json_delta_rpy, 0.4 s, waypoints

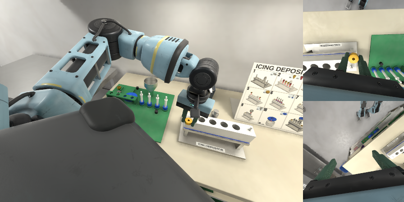R 349 -314 1305, 0 0 -100, 0 100 0, 110. L 423 189 1027, 0 0 -100, -27 96 0, 28. Base. Head 48 43. Camera 114 62 1410, 49 55 -68, 75 -67 0

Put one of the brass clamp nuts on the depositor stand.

{"right": {"position": {"x": 0.0, "y": -0.1, "z": -0.1}, "rotation": {"roll": 0.1, "pitch": 0.0, "yaw": 0.0}}, "left": {"position": {"x": 98.7, "y": -109.0, "z": 20.1}, "rotation": {"roll": -0.1, "pitch": 0.2, "yaw": 22.2}, "grip": 0.15}, "base": {"forward": -0.1, "left": 0.0, "turn_left": 0.0}, "head": {"pan": -0.1, "tilt": 0.0}}
